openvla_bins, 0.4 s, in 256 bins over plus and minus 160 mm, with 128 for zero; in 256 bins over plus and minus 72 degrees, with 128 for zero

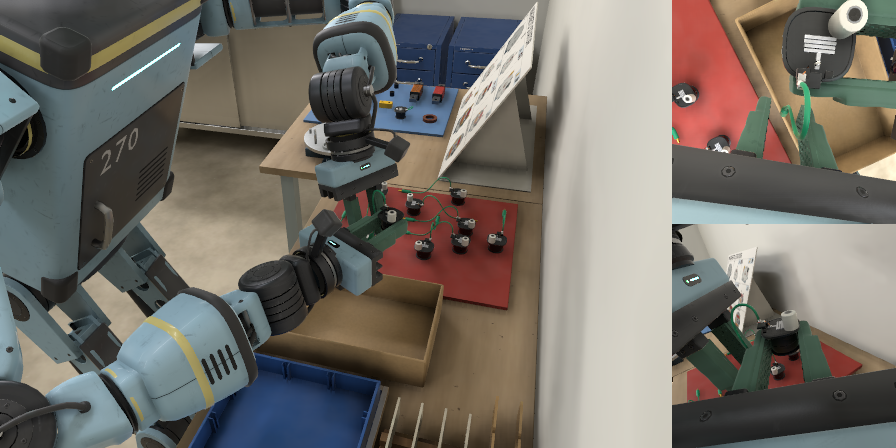R 76 0 805, 73 -43 54, 69 41 -60, 25. L 51 11 866, 22 91 35, -82 37 -45, 26. Base. Camera 667, -4 -80 -60

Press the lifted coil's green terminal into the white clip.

128 128 128 128 128 128 0 128 128 128 128 127 128 1 128 128 128
